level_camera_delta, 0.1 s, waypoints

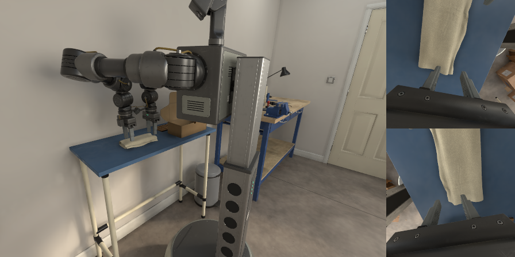R -237 364 1030, 1 100 2, -75 0 66, 48. L -336 364 919, 5 100 5, 75 0 -66, 48. Base. Camera 431, 1 31 95, 100 -3 0

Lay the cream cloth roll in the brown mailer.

R490500533503502496554 L471500516503502498554 B500500499
